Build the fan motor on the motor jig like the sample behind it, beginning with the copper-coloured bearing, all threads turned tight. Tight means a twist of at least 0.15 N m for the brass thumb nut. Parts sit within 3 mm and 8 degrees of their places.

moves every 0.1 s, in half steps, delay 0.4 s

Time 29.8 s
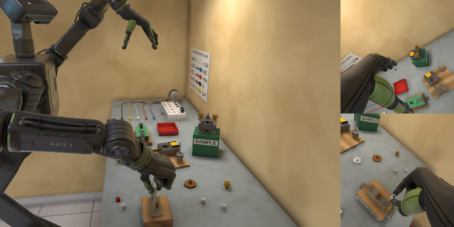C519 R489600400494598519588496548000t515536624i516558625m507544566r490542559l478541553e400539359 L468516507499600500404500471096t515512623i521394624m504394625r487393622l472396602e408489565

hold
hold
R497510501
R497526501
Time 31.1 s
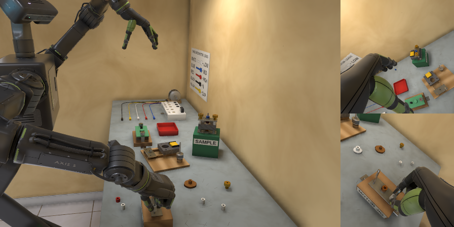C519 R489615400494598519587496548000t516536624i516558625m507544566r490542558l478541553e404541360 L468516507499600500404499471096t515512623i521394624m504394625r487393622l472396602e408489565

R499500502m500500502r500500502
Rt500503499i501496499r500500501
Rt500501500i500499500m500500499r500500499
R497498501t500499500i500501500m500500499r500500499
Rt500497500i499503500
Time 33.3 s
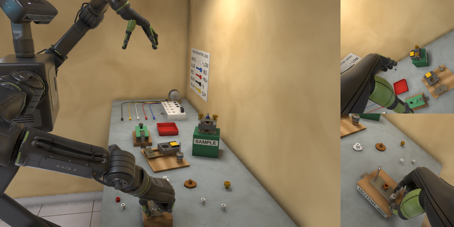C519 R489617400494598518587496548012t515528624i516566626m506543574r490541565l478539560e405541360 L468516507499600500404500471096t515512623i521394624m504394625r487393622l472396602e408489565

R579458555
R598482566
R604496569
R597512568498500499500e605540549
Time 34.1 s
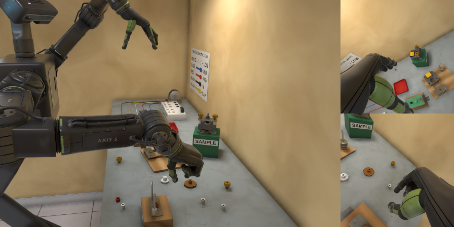C519 R510598413494598519588496548012t515528624i516566626m506544574r490540566l478539560e422549365 L468516506499600500404500470096t515512623i521394624m504394625r487393622l472396602e408489565

R502564501
R498532499
R497510501
hold
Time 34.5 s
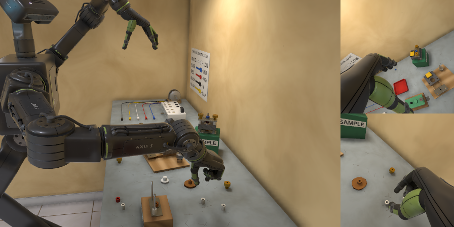C519 R524610423493598518587497548012t515528624i516566626m506544574r490540566l478539560e436556375 L468516507499600500404499471096t515512623i521394624m504394625r487393622l472396602e407489565

hold
R501508503t500499500i500501500
R503520504
R503524504
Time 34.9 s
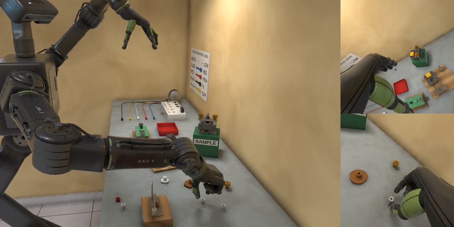C519 R525619423494598518588496548012t515528624i516566626m506544574r490540566l478539560e437559376 L467516506499600500404500471096t515512623i521394624m504394625r487393622l472396602e407489565

R499520502t500499500
R496512503i499500500
hold
hold
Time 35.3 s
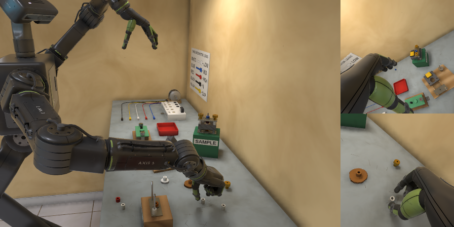C519 R525622424494598518587496548013t515527624i516567626m506544574r490540566l478539560e438560377 L467516507499600500404500471096t515512623i521394624m504394625r487393622l472396602e408489565

R497496501
Rt500505500i501494500
hold
Ri501494500
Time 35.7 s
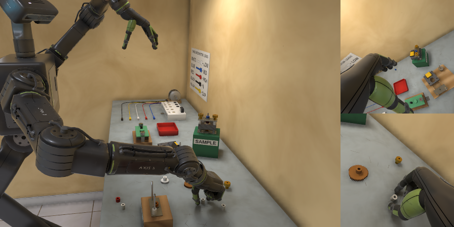C519 R525625424494598518588496548014t515526624i515567626m506544574r490540566l478539560e439561378 L467516507499600500404499471096t515512623i521394624m504394625r487393622l472396602e408489565

Rt500504500i500494500
Rt500504500i500494500
Rt500504500i500494500
Rt500504500i501494500
Rt500502499i501496498
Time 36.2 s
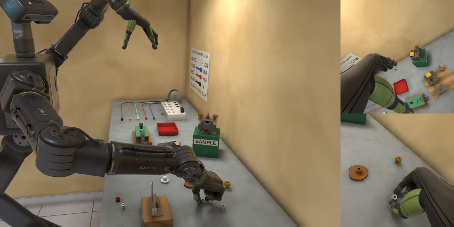C519 R525625424494598518588496548007t515531624i516562626m506544574r490540566l478539560e439561378 L468516507499600500404500471096t515512623i521394624m504394625r487393622l472396602e408489565

Rt500506498i501492497m500500497r500500497l501501498
Ri501494497
Rt501510498i501493498m500500497r500500497l501501497
Rt501509498m500500497r500500497l501500497
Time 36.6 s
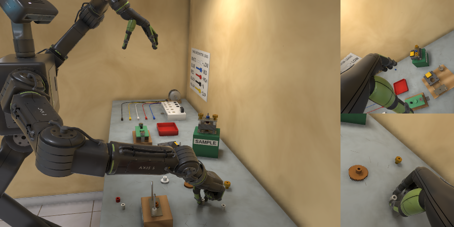C519 R525625424494598518588496548001t515533625i516557627m506544574r490540566l478539560e439561378 L468516507499600500404500471096t515512623i521394624m504394625r487393622l472396602e408489565

Rm500500497r500500497
Rt501507498i502491497m500500497r500500497l500500498
hold
R497490501i501491497m500500497r500501498l500501498
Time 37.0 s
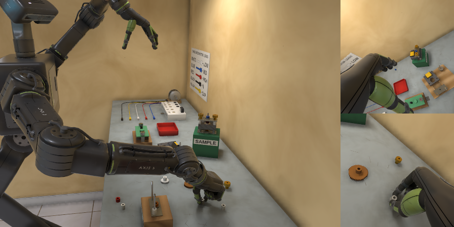C519 R525625424494598518588496548001t515534624i516555626m506544572r490540563l479540558e439561378 L468516507499600500404499471096t515512623i521394624m504394625r487393622l472396602e408489565

R493456501502498501500
R480420498
R448408490500496500500
R416414486500492500500
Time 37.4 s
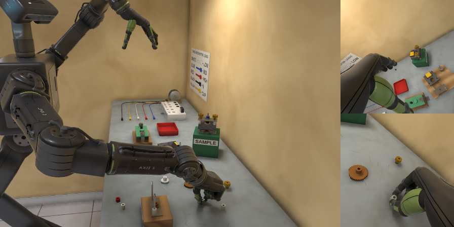C519 R525625424494598518588496548001t515534625i517556626m506544568r490540560l479540555e439561378 L468516507499600500404500471096t515512623i521394624m504394625r487393622l472396602e408489565

R396428481500490500500
R386438478500490500500
R386446478500492500500
R393456482501494503500
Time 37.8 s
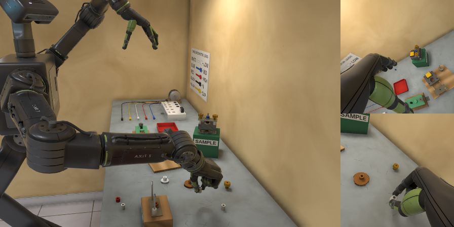C519 R521612423494598519587496550001t515534625i516556626m506544566r490541559l479541554e434556373 L468516507499600500404499471096t515512623i521394624m504394625r487393622l472396602e407489565

R422482489501494503500
R451506494e462490490
R479514497e486502497
hold
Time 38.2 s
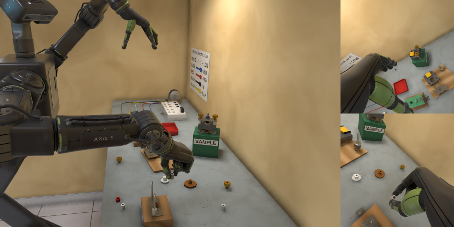C519 R498598418494598518583495555001t515534625i516556626m506544566r490541559l479541553e414545362 L467516506499600500404499471096t515512623i521394624m504394625r487393622l472396602e408489565

R497500501
hold
hold
R497504501
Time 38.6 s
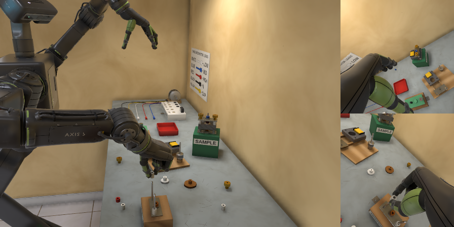C519 R486598416493598518582496557001t515534625i516555626m506544566r490541559l479541553e404541360 L467516507499600500404500471096t515512623i521394624m504394625r487393622l472396602e408489565

R498510499
R498512499
R498508499
R497508501
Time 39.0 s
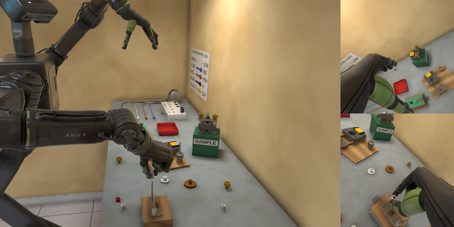C519 R486598416492598518582496557001t515534625i516555626m506544566r490541559l479541553e404541360 L468516507499600500404499471096t515512623i521394624m504394625r487393622l472396602e408489565

R496508503
R496506503
hold
hold
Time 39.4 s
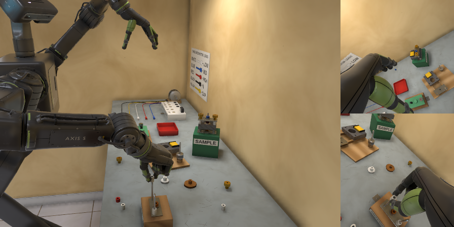C519 R487601415492598518582496557001t515534625i516555626m506544566r490541559l479541553e405541360 L468516507499600500404500471096t515512623i521394624m504394625r487393622l472396602e408489565

hold
R499510502
R499524502
R499540502
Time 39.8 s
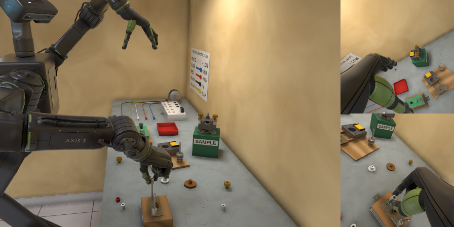C519 R486602415492598518582496557001t515534625i516556626m506544566r490541559l479541553e405541360 L468516507499600500404500471096t515512623i521394624m504394625r487393622l472396602e408489565

R499548502
R497546501
R498534499t502508498i501493498r500501499l500500499
R497522501
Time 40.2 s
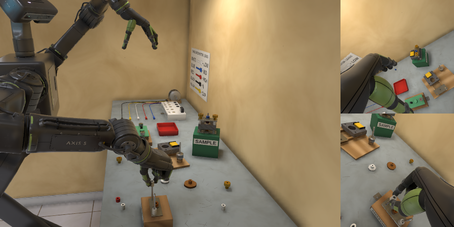C519 R486605415492598518582496557001t515534625i516556626m506544566r490541559l479541553e406541360 L467516507499600500404500471096t515512623i521394624m504394625r487393622l472396602e408489565

R497514501
hold
hold
hold
